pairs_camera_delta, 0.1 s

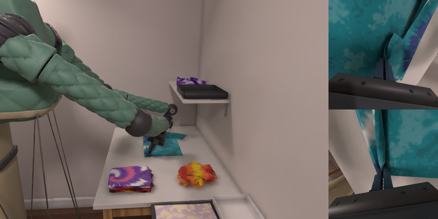R -94 269 1488, -43 88 20, 90 39 21, 4. L -34 184 1790, -43 88 21, -89 -39 -21, 3. Base. Camera 1472, 2 -96 -27

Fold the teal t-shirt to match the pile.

R: position x=-6 y=-1 z=-1 grip=+2 | L: position x=-7 y=-1 z=-1 rotation rx=+0.0 ry=+0.0 rz=+0.1 grip=-3 | base forward=+0 left=+0 turn_left=+0.0
